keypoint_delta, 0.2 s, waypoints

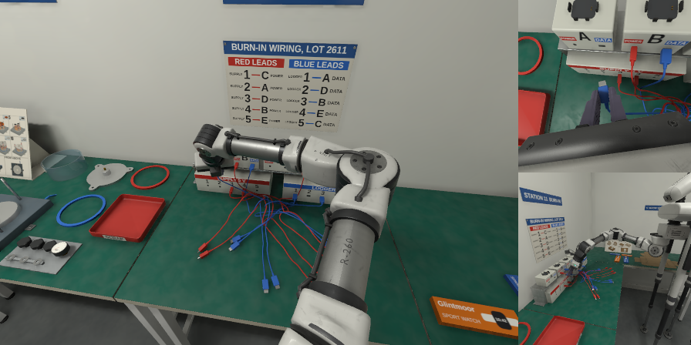R -141 485 609, -9 85 51, 99 0 17, 16. Base. Head 7 39. Camera 657, 0 63 78, 100 0 0

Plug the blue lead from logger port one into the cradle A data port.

R465520559555500511525500493 B500500500
